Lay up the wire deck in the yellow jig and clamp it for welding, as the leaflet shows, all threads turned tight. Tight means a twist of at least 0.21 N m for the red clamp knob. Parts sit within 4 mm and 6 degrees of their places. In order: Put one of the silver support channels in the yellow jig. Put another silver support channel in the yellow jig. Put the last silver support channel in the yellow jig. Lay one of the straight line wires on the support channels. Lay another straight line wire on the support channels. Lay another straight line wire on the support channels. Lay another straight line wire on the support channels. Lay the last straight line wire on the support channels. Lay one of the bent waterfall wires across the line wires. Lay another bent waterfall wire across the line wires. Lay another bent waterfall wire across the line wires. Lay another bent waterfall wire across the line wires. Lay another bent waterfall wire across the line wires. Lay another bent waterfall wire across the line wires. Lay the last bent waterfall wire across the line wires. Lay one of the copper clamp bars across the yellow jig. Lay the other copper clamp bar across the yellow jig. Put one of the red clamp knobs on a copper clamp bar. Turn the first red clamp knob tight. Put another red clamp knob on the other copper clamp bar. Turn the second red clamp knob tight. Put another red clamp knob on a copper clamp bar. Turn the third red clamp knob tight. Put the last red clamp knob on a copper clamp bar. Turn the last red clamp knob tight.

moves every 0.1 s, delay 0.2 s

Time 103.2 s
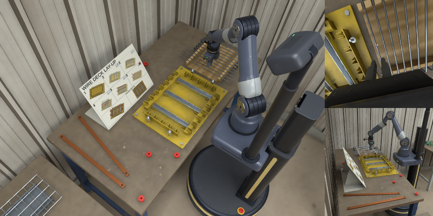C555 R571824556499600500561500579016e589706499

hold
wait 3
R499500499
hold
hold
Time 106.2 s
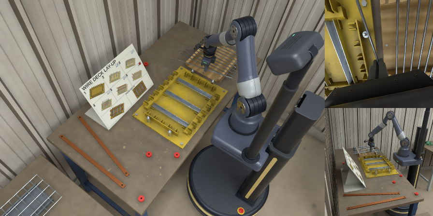C555 R564826548500600501540499592005e585705496

R467500471499470500500
R465500474499470501500
R463499476500470501500
R461499480500471500500
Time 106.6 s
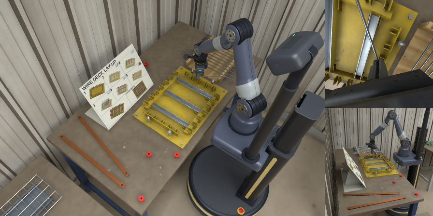C555 R549826534500600501496499600005e579703489

R459500482499471500500
R455500485499471501500
R452500488500471501500
R456504491500476501500
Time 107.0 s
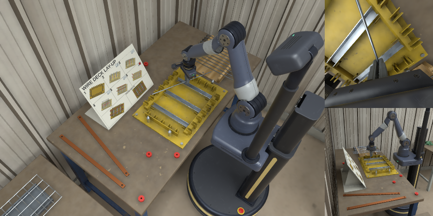C555 R532826525500600500452500588005e570705485

R464509493500483501500
R479514497500490501500
R492516499500495500500
R499510500500498501500
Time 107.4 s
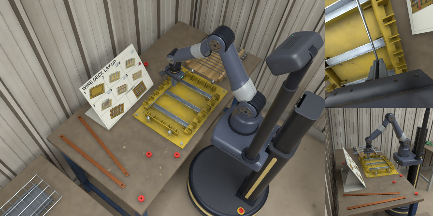C555 R512828521500600501424499565005e559710484

hold
R502499500
R501499500500500500500
hold
